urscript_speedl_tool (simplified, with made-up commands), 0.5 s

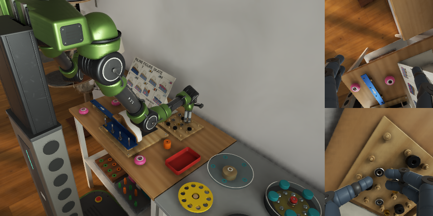R 180 923 1244, 0 100 0, -15 0 -99, 20, tips 0 -19 129, 12 18 130, -12 18 131. L -412 737 1636, 0 100 0, 98 0 18, 126, tips 0 75 145, 12 -74 147, -12 -74 147. Base. Camera 960, 2 56 83, 100 -3 0

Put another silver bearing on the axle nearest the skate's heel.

right: speedl(in_tool([-0.001, -0.001, 0.044, 0.00, 0.00, 0.07]), a=5)
right: rq_move(214)
right: set_thumb([0.000, 0.000, 0.000])
right: set_index([0.000, 0.000, 0.000])
right: set_middle([0.000, 0.000, 0.000])
left: speedl(in_tool([0.000, 0.000, 0.000, 0.00, 0.00, 0.00]), a=5)
left: rq_move(0)
left: set_thumb([0.000, 0.000, 0.000])
left: set_index([0.000, 0.000, 0.000])
left: set_middle([0.000, 0.000, 0.000])
set_base([0.000, 0.000, 0.000])
